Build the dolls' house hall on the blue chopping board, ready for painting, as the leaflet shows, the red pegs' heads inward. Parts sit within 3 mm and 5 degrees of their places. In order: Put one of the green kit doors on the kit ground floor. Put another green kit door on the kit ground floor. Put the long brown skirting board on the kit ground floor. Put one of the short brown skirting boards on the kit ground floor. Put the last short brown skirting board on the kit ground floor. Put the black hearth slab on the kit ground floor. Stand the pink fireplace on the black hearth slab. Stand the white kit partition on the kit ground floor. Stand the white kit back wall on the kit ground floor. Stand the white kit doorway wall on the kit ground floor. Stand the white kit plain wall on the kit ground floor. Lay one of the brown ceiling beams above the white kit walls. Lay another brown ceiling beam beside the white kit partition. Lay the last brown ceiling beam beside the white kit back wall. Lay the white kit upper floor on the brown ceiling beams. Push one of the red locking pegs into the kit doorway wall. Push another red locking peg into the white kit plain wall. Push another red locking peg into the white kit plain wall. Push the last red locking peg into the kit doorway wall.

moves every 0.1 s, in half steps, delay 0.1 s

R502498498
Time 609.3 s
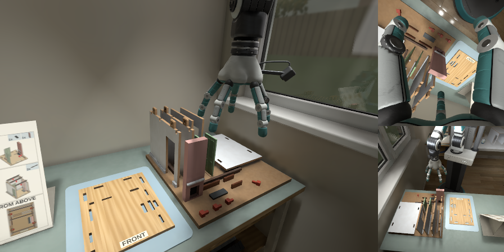C521 R528538363500600500402500481158t500410647i585472647m553573647r447573647l415472647e539425274

R502494498
R502486498e500488500
R502476498e500476500
R502466498e500464500
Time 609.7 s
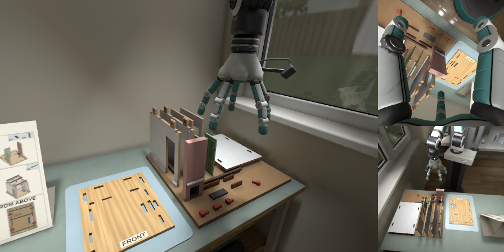C521 R528535363500600500402500481158t500410647i585472647m553573647r447573647l415472647e539423274

R502456498e500460498
R502446498e501458494
R502450498e502460496
R502458498e500460500
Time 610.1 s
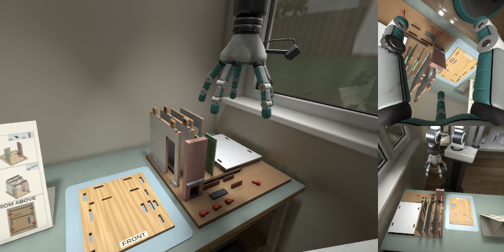C521 R528526363500600500402500481158t500410647i585472647m553573647r447573647l415472647e539416274

R502460498e500460502
R504458498e500460500
R504460498e500460500
R502460498e500460500
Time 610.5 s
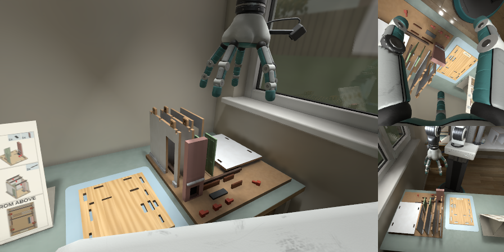C521 R529516363500600500402500481158t500410647i585472647m553573647r447573647l415472647e539405273

R502460498e500460502
R502458498e500460500
R502458498e500460500
R502458498e500460500
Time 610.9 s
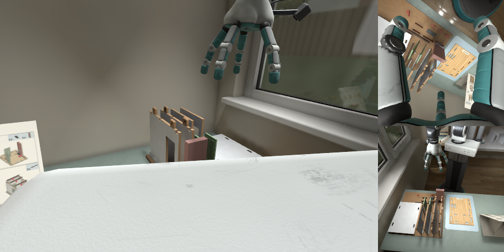C521 R528509363500600500402500481158t500410647i585472647m553573647r447573647l415472647e539399273

R502460498e500460500
R504462498e500460500
R504460498e500460500
R502458498e500460500
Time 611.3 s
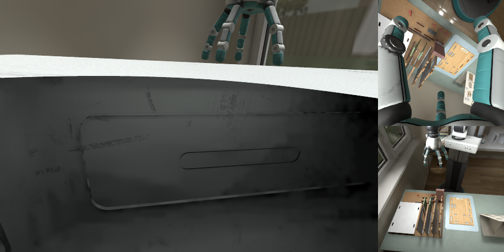C521 R528500363500600500402500481158t500410647i585472647m553573647r447573647l415472647e539390274

R502460498e500460500
R502464498e500460502
R502470498e499460506
R502480498e500474504
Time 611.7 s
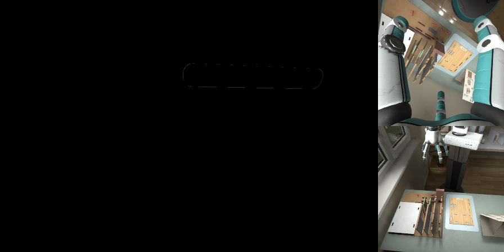C521 R528491363500600500402500481158t500410647i585472647m553573647r447573647l415472647e539379274

hold
hold
hold
hold
hold
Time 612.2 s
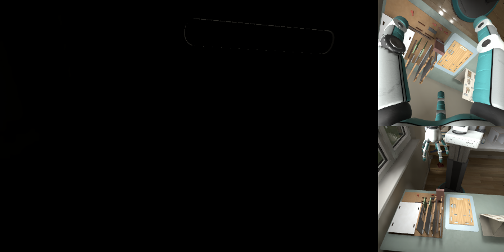C521 R528491363500600500402500481158t500410647i585472647m553573647r447573647l415472647e539378274

B501499502
B508492512
R504498498 B519482529
B529472545
B537465555
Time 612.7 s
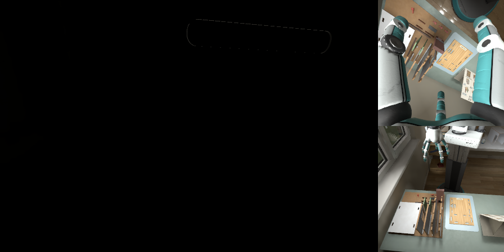C521 R525490365500600500403500477158t500410647i585472647m553573647r447573647l415472647e540378278

B540462560
B539463559
B533469551
B525477538
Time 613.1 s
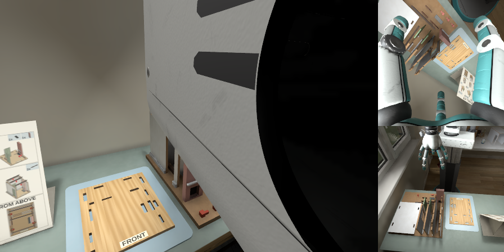C521 R514491383500600500409500459158t500410647i585472647m553573647r447573647l415472647e545378300

B513488522
hold
hold
hold
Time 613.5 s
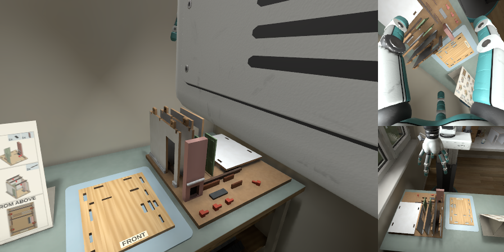C521 R509491386500600500412500453158t500410647i585472647m553573647r447573647l415472647e545378304

hold
hold
hold
hold
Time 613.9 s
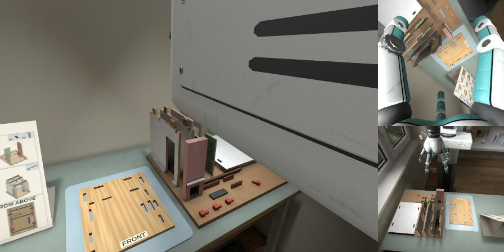C521 R509491385500600500411500454158t500410647i585472647m553573647r447573647l415472647e544378304

hold
hold
hold
R502486498t500503500i497501500m498497500r502497500l503501500
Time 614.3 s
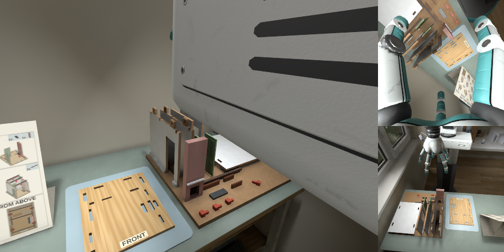C521 R509490385500600500411500454158t500410647i585472647m553573647r447573647l415472647e545378304

R504476501t500507500i493502500m496494500r504494500l507502500
R509488506t500510500i491503500m495492500r505492500l509503500
R514512513t500510500i491503500m494492500r506492500l509503500
R520538526t500508500i491503500m494492500r506492500l509503500
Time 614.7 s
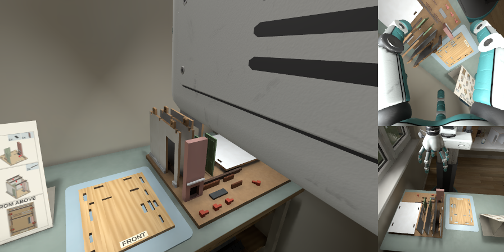C521 R510488386500600500411500454149t500417647i578474647m549567647r451567647l422474647e545378303

R526560537t500506500i490503500m494492500r506492500l510503500
R534582547500498500500t500505500i490503500m494491500r506491500l510503500
R539596552t500506500i490503500m494491500r506491500l510503500
R539602552502498498500t500507500i490504500m493491500r507491500l510504500
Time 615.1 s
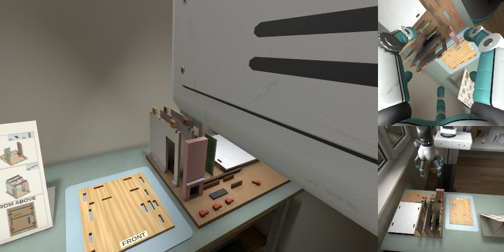C521 R515503395500600499412500453123t500428647i565479647m540555647r460555647l435479647e542384319

R535606551502496498500t500507500i490504500m493491500r507491500l510504500
R529608550502496498500t500508500i489504500m493491500r507491500l511504500
R524612547504494499500t500508500i489503500m493491500r507491500l511503500
R515614539505492497500t500509500i489503500m493491500r507491500l511503500
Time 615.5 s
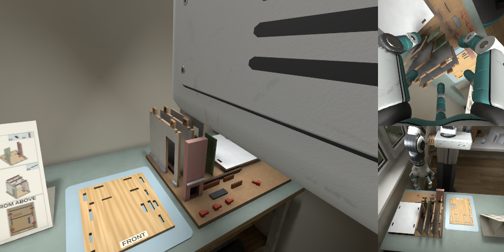C521 R521524406501600499413501451102t500436647i554483647m533545647r467545647l446483647e541393333

R507614530505492497500t500508500i489503500m493491500r507491500l511503500
R501604516t500509500i489504500m493491500r507491500l511504500
R501588504502498500500t500510500i489504500m493490500r507490500l511504500
R502562498t500511500i489504500m493490500r507490500l511504500
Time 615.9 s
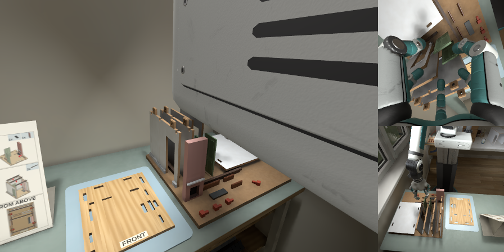C521 R523549413503600501415503447076t500447647i541486647m525535647r475535647l459486647e538408348

R502540498t500511499i489504499l511504499
R500518498t500511499i494502499m497495499r503495499l506502499
Rt500511500i495501500m497496500r503496500l505501500
Rt500511500
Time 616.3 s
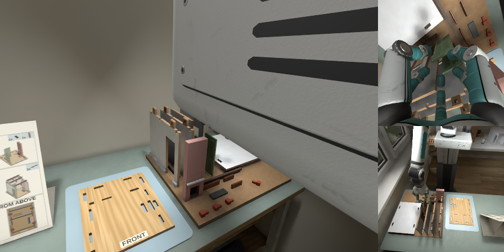C521 R523559413503600502416503447052t500461646i529491647m518525647r482525647l471491647e537415352

Rt500502499i494502498m496495498r504495498l506502498
Rt500509496i484505493m490486493r510486493l516505493
Rt500503500i501500500m501501500r499501500l499500500
Rt500504500i497501499m498497499r502497499l503501499
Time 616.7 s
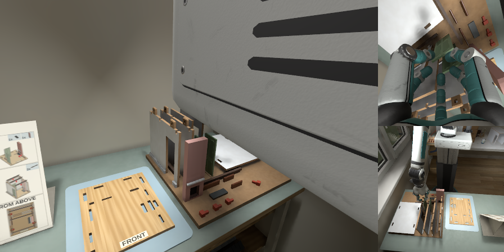C521 R523559413503600502416503447028t500472644i519494643m511516644r489516644l481494643e537414352

R502496498t500499502i508498503m505507503r495507503l492498503
Rt500499501
hold
hold
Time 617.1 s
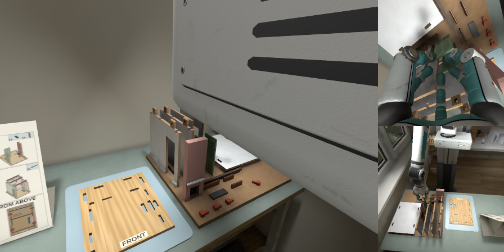C521 R523559413503600502416503447036t500473646i524492646m515521646r485521646l476492646e537414352

R504510499
R506524501
R506536501500502500500
R504540499
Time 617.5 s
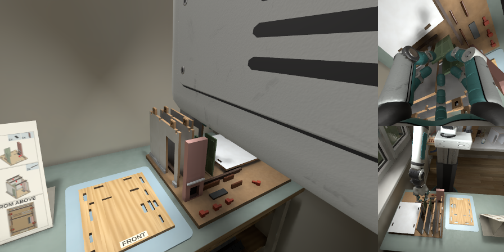C521 R524562413503600502415503447039t500472646i526492646m516522646r484522646l474492646e537418354

R502542498
R500540498
R500538498
R500530498
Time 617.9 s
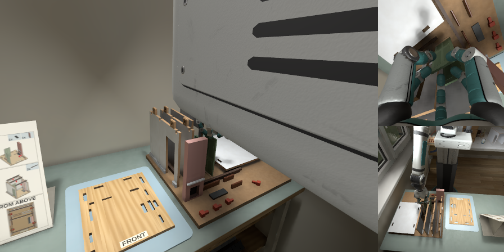C521 R524571413503600501415503447039t500472646i526492646m516522646r484522646l474492646e536423357

R502516498
hold
hold
hold
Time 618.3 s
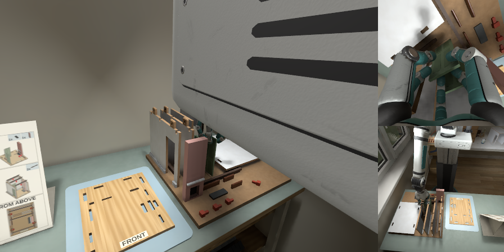C521 R524575413503600502415503447039t500472646i526492646m516522646r484522646l474492646e536426359

R500498498t500503500i498500500m498498500r502498500l502500500
Rt500505500i496501500m497496500r503496500l504501500
hold
Rt500505500i496501500m497496500r503496500l504501500
Rt500505500i496501500m497496500r503496500l504501500
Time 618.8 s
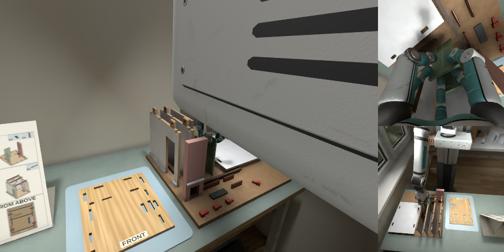C521 R524575413503600502415503447031t500477646i523493646m514519647r486519647l477493646e536426359

Rt500505500i496501500m497496500r503496500l504501500
Rt500505500i496501500m497496500r503496500l504501500
Rt500505500i496501500m497496500r503496500l504501500
Rt500505500i496502500m497496500r503496500l504502500
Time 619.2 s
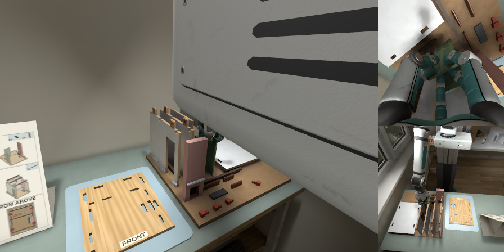C521 R524575413503600502415503447019t500483647i519494646m510515647r490515647l481494646e536426359

Rt500505500i496502500m500499500r500499500l504502500
Rt500505500i495502500l505502500
Rt500505500i495502500l505502500
Rt500505500i494503499m500499499r500499499l506503499
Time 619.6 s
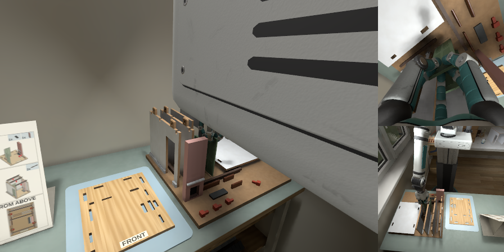C521 R524575413503600502415503447014t500490647i515494647m510514647r490514647l485494647e536426359

Rt500505500i494503499l506503499
Rt500505499i493503499l507503499
Rt500504499i492503499l508503499
Ri490503500l510503500
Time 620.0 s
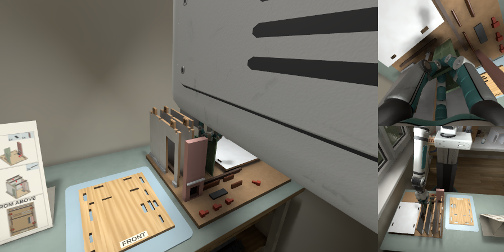C521 R524575413503600502415503447013t500493648i512496649m510515647r490515647l487496649e536426359

Rt500505497i492503495m497494497r503494497l508503495
Ri492503493l508503493
Rt500506497
hold
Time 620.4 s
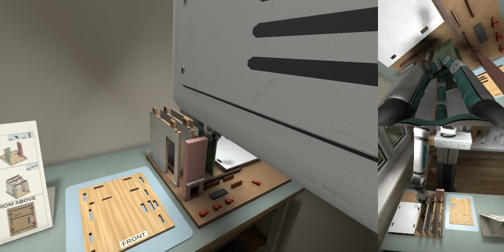C521 R524575413503600502415503447012t500494647i511497649m509515647r491515647l489497649e536426359

Rt500494499
hold
Rt500495500
hold
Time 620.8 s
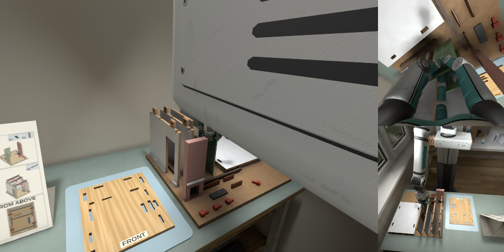C521 R524575413503600502415503447013t500490646i511495648m509514647r491514647l489495648e536426359

hold
Rm499496498r501496498
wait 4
R500482498
R500466498
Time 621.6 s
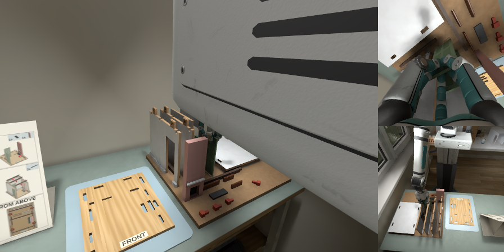C521 R524575413503600502415503447013t500490646i511495648m509514646r491514646l489495648e536426359

R502444498
R502422498
R502398498
R500382498
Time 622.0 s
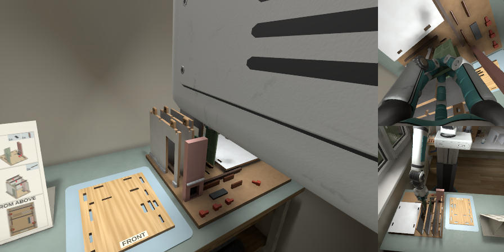C521 R524558413503600502415503447013t500490646i511495648m509514646r491514646l489495648e537414352

R498372498
R497368493
R488370488
R476376477
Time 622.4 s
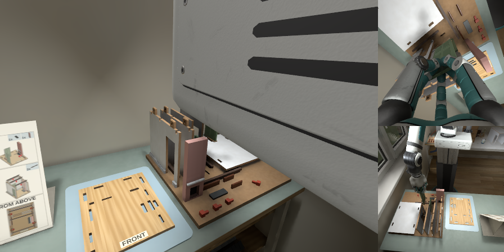C521 R523533412502600502415503447013t500490646i511495648m509514646r491514646l489495648e539401342

R462390466
R449410456
R433436445
R421460434
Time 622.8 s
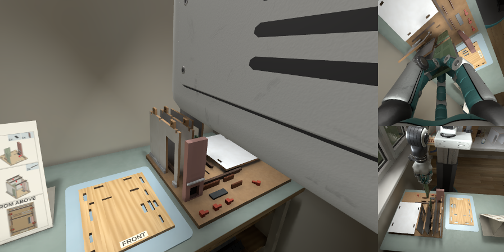C521 R511510403503600502415503447013t500490646i511495648m509514646r491514646l489495648e539387324

R410486424
R406506417
R404520417
R403528419
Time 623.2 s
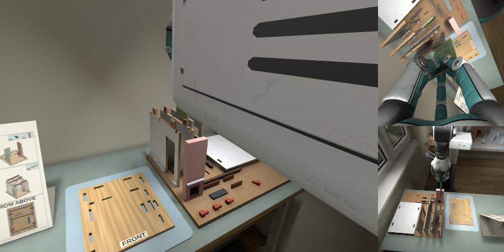C521 R491510385503600502415504447013t500490646i511495648m509514646r491514646l489495648e532385316

R406534417
R408536416
R410536416
R410538416
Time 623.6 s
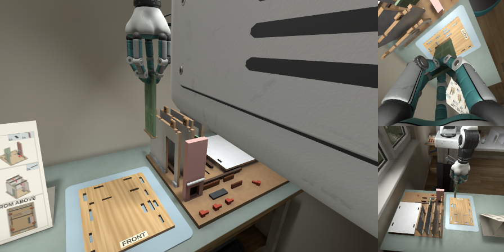C521 R472517369503600502415504447013t500490646i511495648m509514646r491514646l489495648e525386313

R414542415
R419546413
R430552418
R443560426
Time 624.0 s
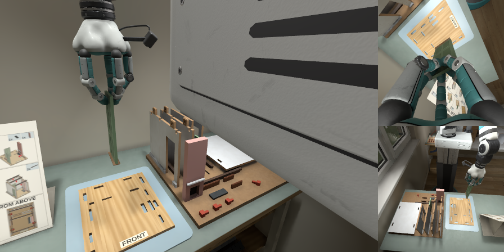C521 R453528350503600502415504447013t500490646i511495648m509514646r491514646l489495648e513391310

R457578439
R466598453
R477612469
R487614481
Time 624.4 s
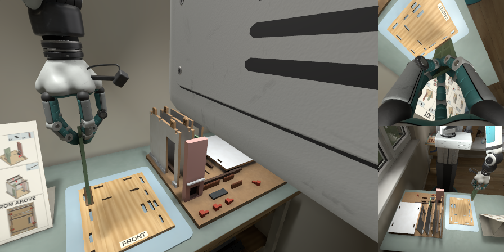C521 R443550338503600502415504447013t500490646i511495648m509514646r491514646l489495648e495405310

R496602489
R503582494
R504558499
R504536501
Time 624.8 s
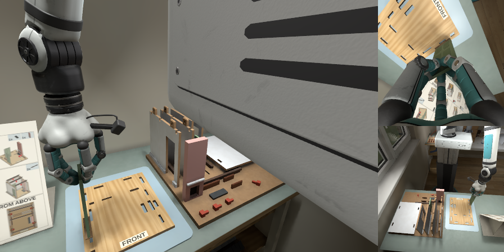C521 R442568336503600502415504447013t500490646i511495648m509514646r491514646l489495648e487415313

R502516500
hold
hold
hold
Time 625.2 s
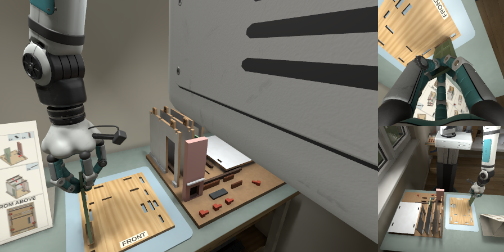C521 R442572336503600502415503447013t500490646i511495648m509514646r491514646l489495648e485419314

hold
R500502498503500496500
R498506498505500495500
hold
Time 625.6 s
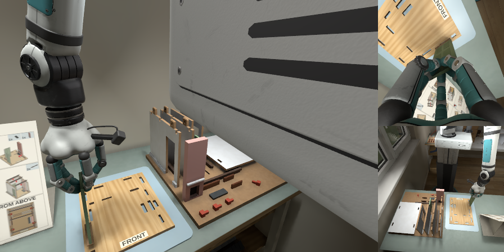C521 R442572336505600504415506447013t500490646i511495648m509514646r491514646l489495648e484421313

R502500498502500498500
hold
hold
hold
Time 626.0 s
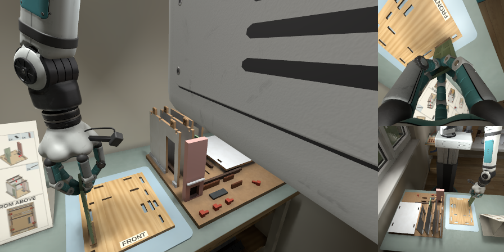C521 R442573336506600505415507448013t500490646i511495648m509514646r491514646l489495648e484421313

hold
hold
hold
R502498498
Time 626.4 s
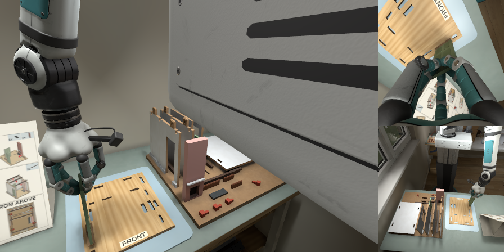C521 R442573336506600505415507448013t500490646i511495648m509514646r491514646l489495648e484421313

hold
R502500498
R502502498
R502504498
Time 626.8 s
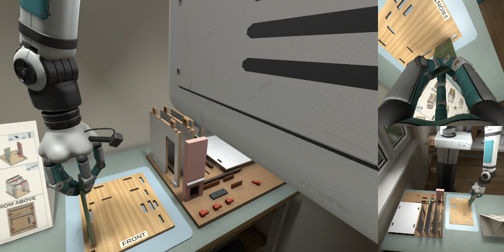C521 R442573336506600505415507448013t500490646i511495648m509514646r491514646l489495648e484421313

R502502498
R504502499
R504504499
R504506501
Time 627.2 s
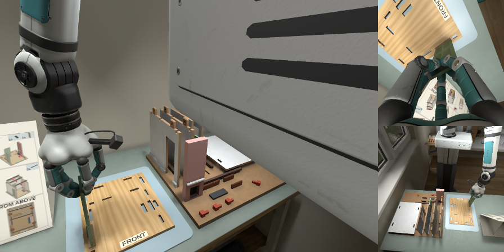C521 R442574336506600505415507447013t500490646i511495648m509514646r491514646l489495648e483422313

R502504500
R502502498
hold
hold
hold
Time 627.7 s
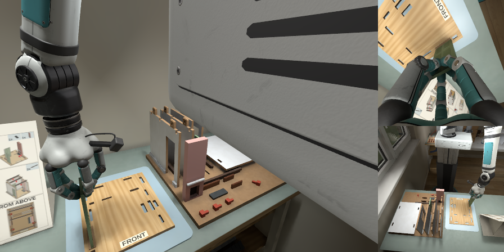C521 R442576336506600505415507448013t500489646i512494648m509514647r491514647l488495648e483423313

Ri494503497m499497499r501497499l506503497
Rt500499500i498501499m500499500r500499500l502501499
Ri501500500m500501500r500501500l499500500
hold
Rt500499500m501501500r499501500
Rt500498500i501500499l499500499
Rt500496500i502499499m503502500r497502500l498499499
Rt500492500i507499499m505505500r496505500l493498499
Rt500490501i510498499m507507500r494507500l490498499
